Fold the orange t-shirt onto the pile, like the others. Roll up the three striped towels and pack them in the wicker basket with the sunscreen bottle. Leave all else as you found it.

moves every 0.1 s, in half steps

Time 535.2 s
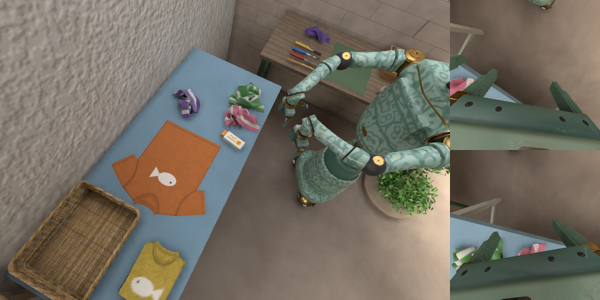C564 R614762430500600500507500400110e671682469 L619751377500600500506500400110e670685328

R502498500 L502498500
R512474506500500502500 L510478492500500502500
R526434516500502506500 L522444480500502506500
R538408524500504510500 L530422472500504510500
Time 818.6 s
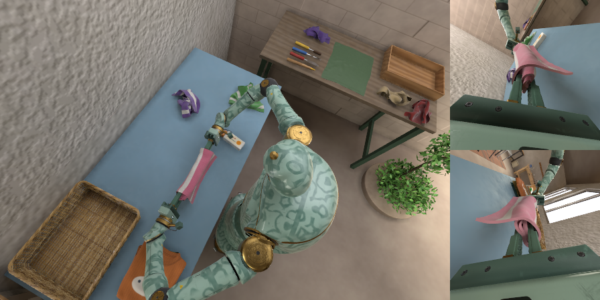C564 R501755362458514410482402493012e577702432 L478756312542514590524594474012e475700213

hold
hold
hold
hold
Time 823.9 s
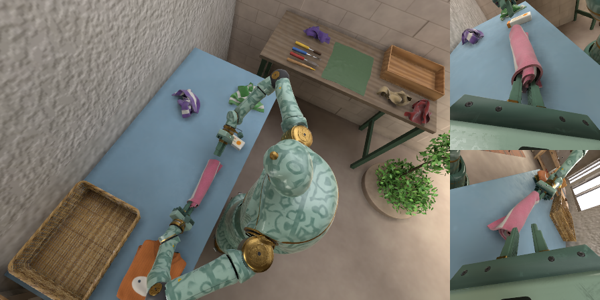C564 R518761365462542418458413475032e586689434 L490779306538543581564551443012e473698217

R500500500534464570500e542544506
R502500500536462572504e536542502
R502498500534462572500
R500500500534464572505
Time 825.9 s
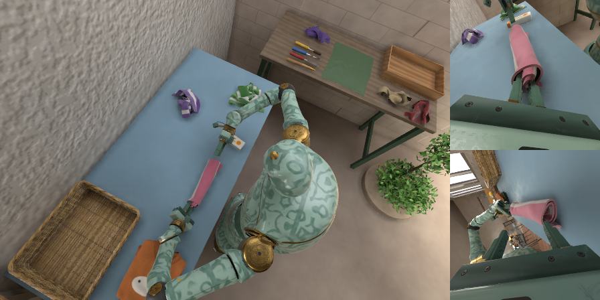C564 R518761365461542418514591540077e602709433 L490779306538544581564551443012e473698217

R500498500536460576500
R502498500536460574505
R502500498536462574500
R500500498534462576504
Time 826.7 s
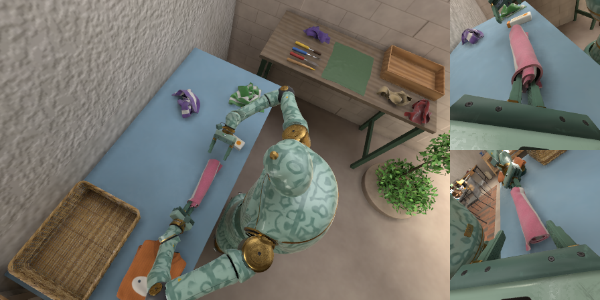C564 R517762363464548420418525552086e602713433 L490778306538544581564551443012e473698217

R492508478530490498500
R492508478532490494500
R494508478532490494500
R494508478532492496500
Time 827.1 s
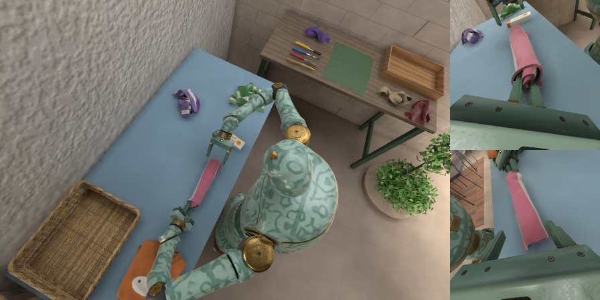C564 R515764358471567431415515551086e592709433 L490779306538543581564551443012e473698217

R492508478532492496500
R492508480532490496500
R492508480532490496500
R492506480532490496500
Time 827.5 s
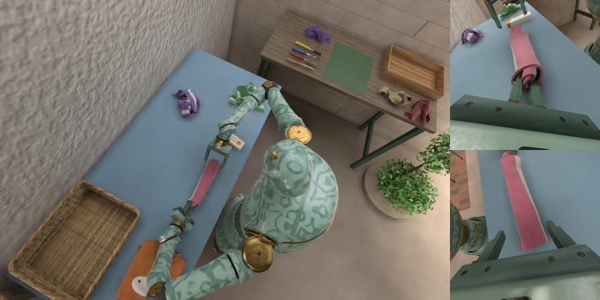C564 R513766353477582448412506547086e579706432 L490779306538543581564551443012e473698217

R492504480530490496500
R492506482528490496500
R496502490518494498500
hold
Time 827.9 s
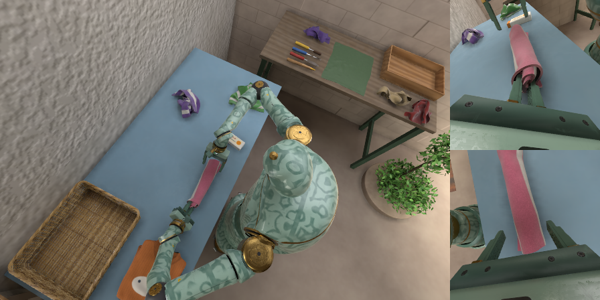C564 R512767350482590461409500543086e566703428 L490779306538543581564551443012e473698217

R502500500502500500500
hold
hold
R500514496
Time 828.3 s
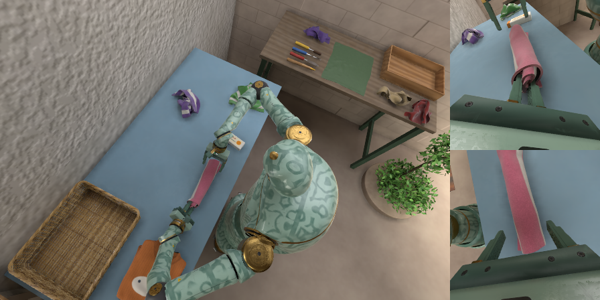C564 R512767350482591462410500543086e565703428 L490779306538543581564551443012e473698217

R500530494
R498536494
R498536494
R498536494
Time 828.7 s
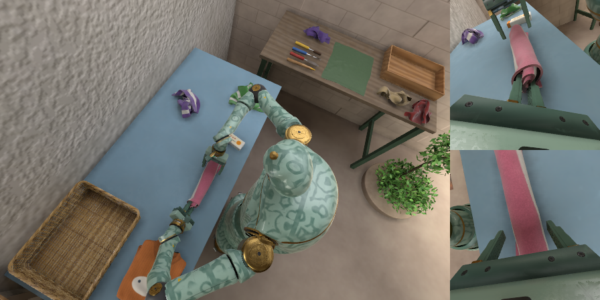C564 R512776349482591462409500543086e564707426 L490779306538543581564551443012e473698217

R500536494e492516492
R500536494
R500532494
R500518496
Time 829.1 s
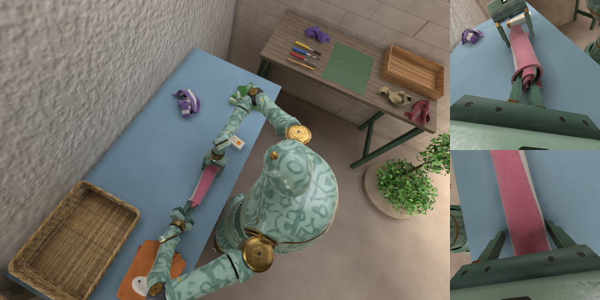C564 R511783347482591462409500542086e562711425 L490779306538543581564551443012e473698217

R500506498
hold
R500498500500500500489
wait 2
R502500500
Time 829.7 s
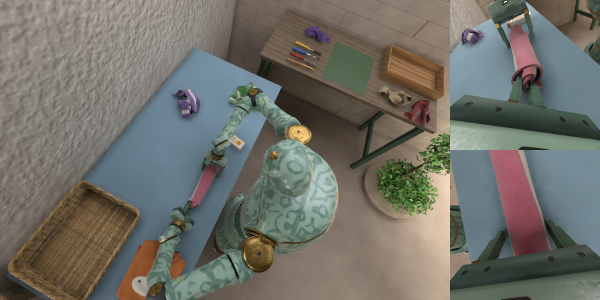C564 R511784347482591462409500543086e562712424 L490778306538543581564551443012e473698217

hold
hold
R500498500500500500490
hold
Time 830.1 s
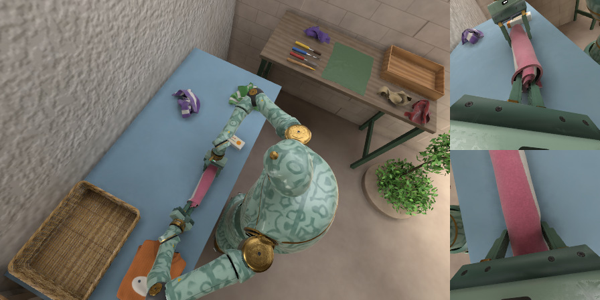C564 R511784347482591462409500543065e562712424 L490779306538543581564551443012e473698217

hold
R502500500500500500490
hold
R502500500500500500497
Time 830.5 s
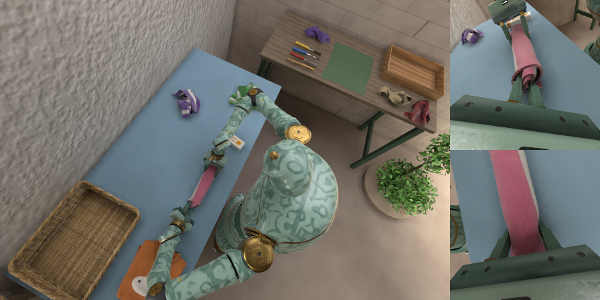C564 R511784347482591462410500543055e562712424 L490778306538543581564551443012e473698217

hold
R500500500500500500490
hold
hold
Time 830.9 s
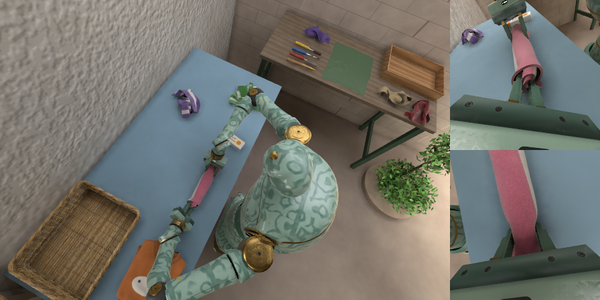C564 R511784347482590461410500543042e562712424 L490778306538543581564551443012e473698217

R502500500500500500490
hold
hold
R502500500500500500490
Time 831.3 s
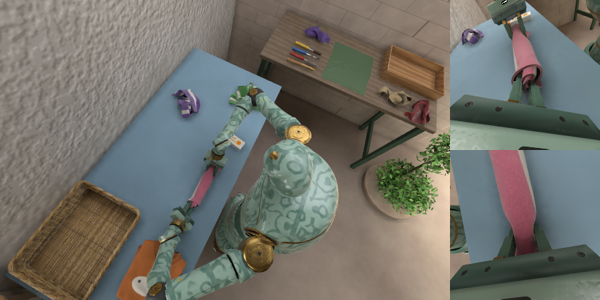C564 R511783347482590461409500543034e562712424 L490778306538543582564551443012e473698217

R502500500500500500490
R500502500500500498494
hold
hold
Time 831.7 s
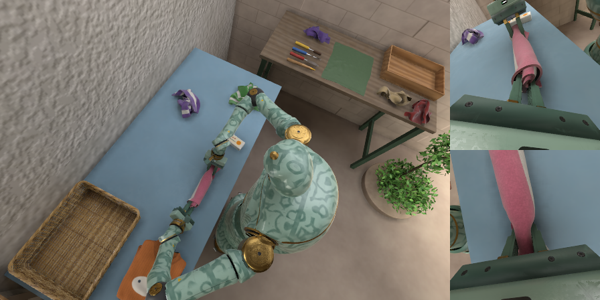C564 R511783347482590461409500542024e562712424 L490778306538543582564551443012e473698217

hold
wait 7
L500500500498500498510
L500500500498500498506
L500498500500500500493
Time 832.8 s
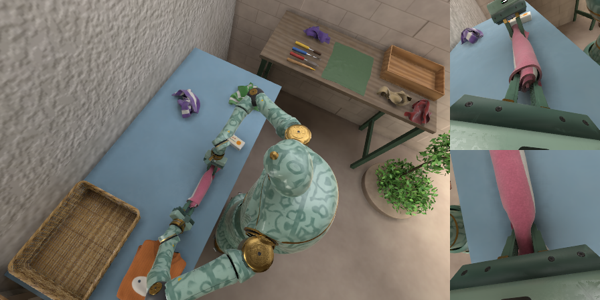C564 R511783347482590461409501542024e562712424 L490779306539544581564550442019e473697218

hold
hold
hold
L500498496
L496494490502502504500
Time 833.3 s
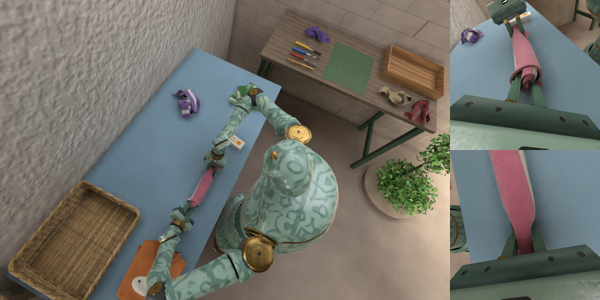C564 R511783347482590461409501542024e562712424 L490778306539544581564551442017e473697217

L494490486504504508500
L492490482504504508500
L490490480502504506500
R502502502 L490490480502504508500
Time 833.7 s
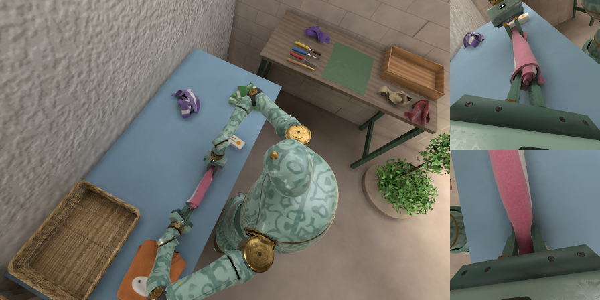C564 R511783347482590461409500542024e562712424 L489776303539544581560555442017e474695215

R502502502502502500507 L490490480504504508500e510498480
L490490478504504508500e512498476
L492492482502504506500e510496480
Le506498488
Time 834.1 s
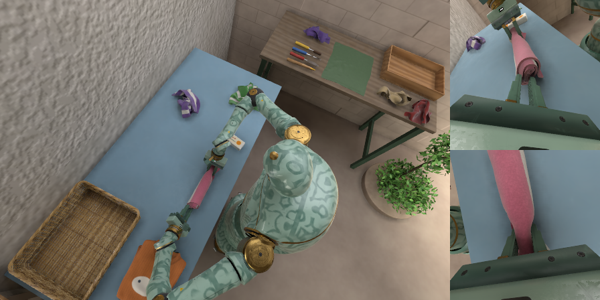C564 R511783347482590461410500543024e562712424 L487774299539544581555560442015e477694210

L500498498500500500503
L500500500500500500500
hold
hold
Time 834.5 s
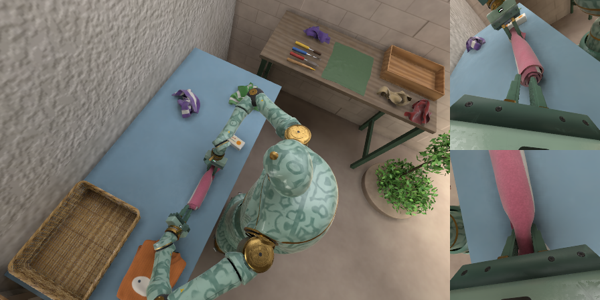C564 R511783347482590461410500543024e562712424 L486774299539544581554560442018e477695210

hold
hold
L500482498506506510500
L500464498512512520503
L500460498514512524500
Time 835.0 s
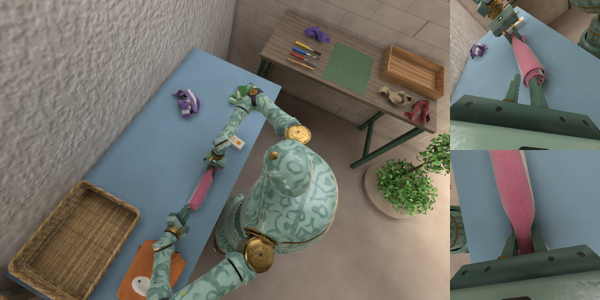C564 R511783347482590461410500543024e562712424 L486770298539543581545568442021e478693208

L500460498514512524500
L500460498514514524500
L500464498514516528505
L502476500522524544500e518510474
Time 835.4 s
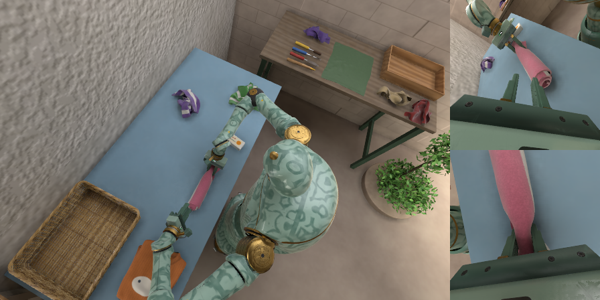C564 R511783347482590461410500543024e562712424 L486762298539542582521582447026e481689203

L502490502532534562505e522534468
L502500500534538570500e520542474
L500500498536538572505
L500500500536536572500
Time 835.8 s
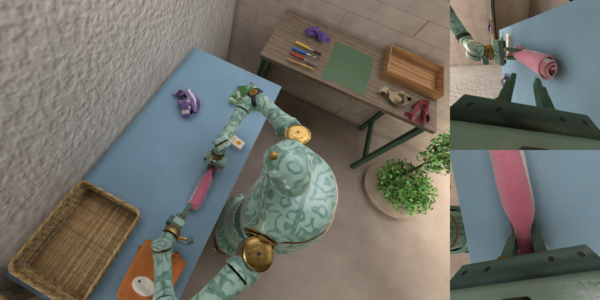C564 R511783347482590461410500543024e562712424 L486761298539542582461588473036e485697198

L500500500536536572504
L500498500534538572500
L500498500534538570505
L502500500536538570500
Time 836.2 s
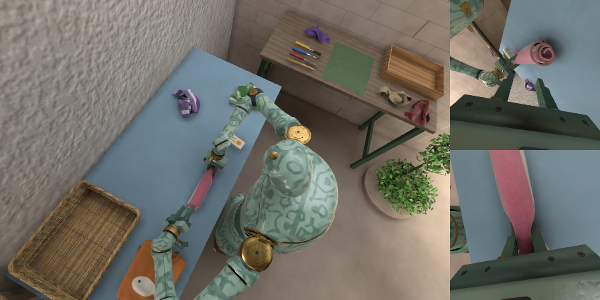C564 R511783347482590461410500543024e562712424 L486761298540542582417555512045e487700196

L500500500536536572505
L500498500534536572500
L502498500534536572505
L502500500536538572500
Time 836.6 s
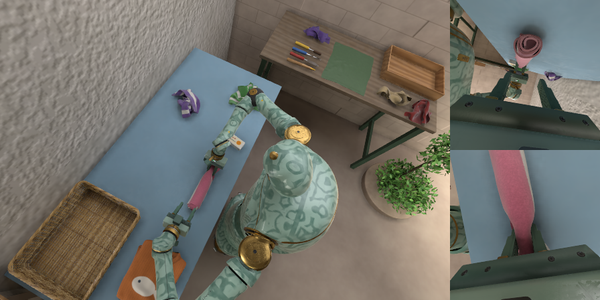C564 R511783347482590461410500543024e562712424 L486761298539542582411497545055e488702195

L500500500536538574504
L500500502536538574500e502502498
L500498500536538574504
L500498500536538574500
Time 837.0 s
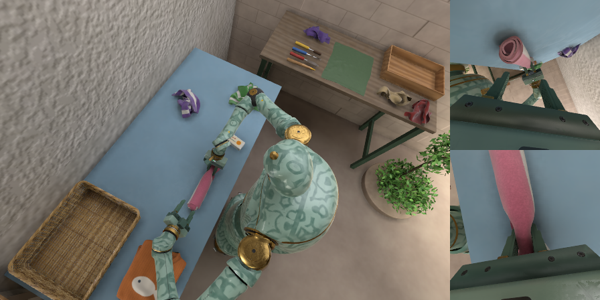C564 R511783347482590461410500543024e562712424 L486761298539543582446439558063e489704194

L500500500536538574505
L502500500536538574500
L502500500536538574504
L500498500538538576500
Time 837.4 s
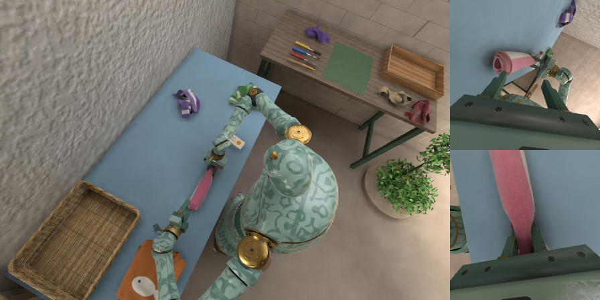C564 R511783347482590461410500543024e562712424 L486761298539543582507410544072e490706194

L500498500538538576505
L502500500536538574500
L502500500536538574504e500502500
L500500500536540574500
